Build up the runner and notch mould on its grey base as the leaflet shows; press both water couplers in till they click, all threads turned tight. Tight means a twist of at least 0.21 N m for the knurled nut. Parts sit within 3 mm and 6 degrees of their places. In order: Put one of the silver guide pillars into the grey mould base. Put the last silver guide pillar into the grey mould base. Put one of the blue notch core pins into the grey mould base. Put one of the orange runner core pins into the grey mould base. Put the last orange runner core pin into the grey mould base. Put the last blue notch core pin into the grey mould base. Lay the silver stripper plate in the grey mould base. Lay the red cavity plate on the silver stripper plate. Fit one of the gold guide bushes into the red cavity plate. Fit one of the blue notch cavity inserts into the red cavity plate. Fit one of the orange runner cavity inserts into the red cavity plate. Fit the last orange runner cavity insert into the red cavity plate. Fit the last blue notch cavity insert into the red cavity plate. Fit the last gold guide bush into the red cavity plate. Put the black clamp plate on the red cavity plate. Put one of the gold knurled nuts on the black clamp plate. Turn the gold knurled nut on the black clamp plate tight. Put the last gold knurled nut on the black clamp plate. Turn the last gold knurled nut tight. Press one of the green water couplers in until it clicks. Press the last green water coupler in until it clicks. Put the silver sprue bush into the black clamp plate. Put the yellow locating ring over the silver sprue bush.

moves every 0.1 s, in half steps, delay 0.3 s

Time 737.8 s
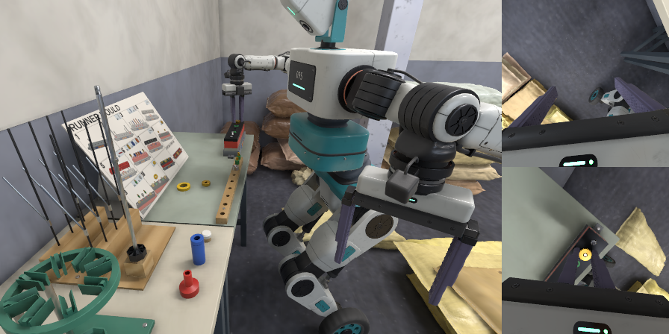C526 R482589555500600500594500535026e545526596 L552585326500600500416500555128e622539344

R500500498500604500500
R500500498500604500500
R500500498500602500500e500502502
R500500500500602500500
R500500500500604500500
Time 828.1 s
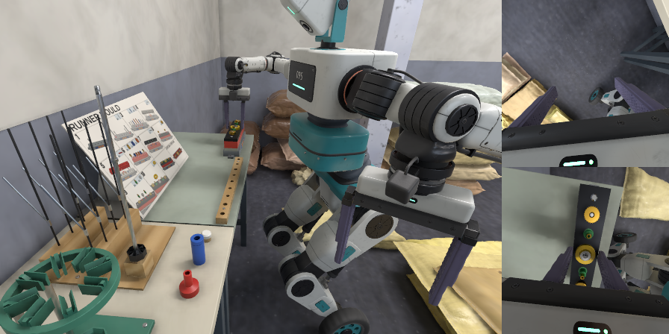C526 R480591535500600499600500492056e527527594 L552585326500600500416500555128e622539344

R500474500
R500454498
R502434498
R510420500
R516416500
R523422499502500498500
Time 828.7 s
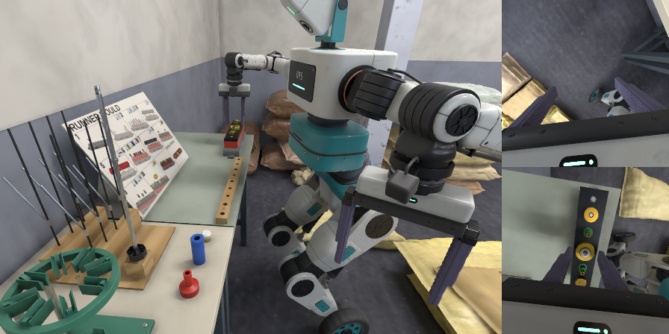C526 R480585535500600499600500492056e527526594 L552585326500600500416500555128e622539344

R527434498
R525454499
R516476500
R509498498
R504510499
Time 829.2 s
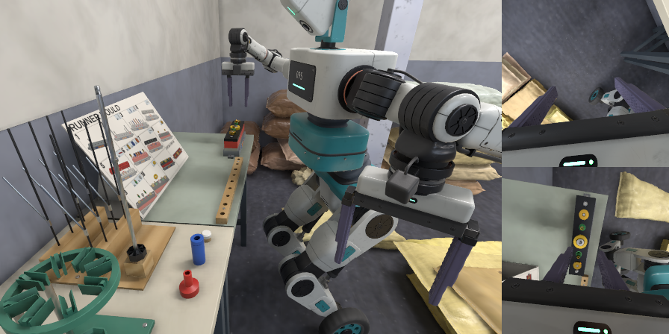C526 R485564535500600500600500492056e523525593 L552585326500600500416500555128e622539344

hold
hold
hold
hold
hold
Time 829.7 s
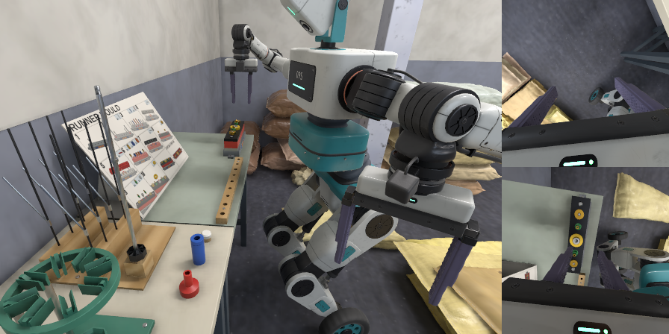C526 R488562535500600500600500492056e524524593 L552585326500600500416500555128e622539344

hold
hold
hold
hold
hold
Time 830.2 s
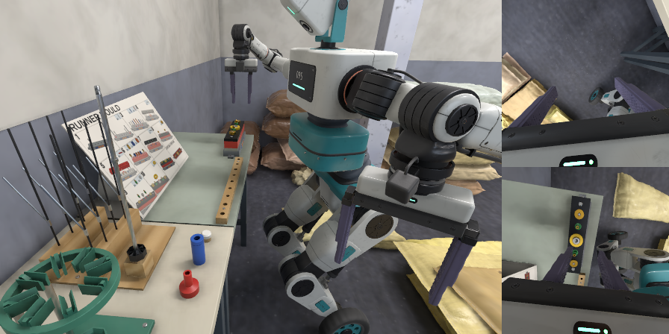C526 R488562535500600500600500492056e524524593 L552585326500600500416500555128e622539344

hold
hold
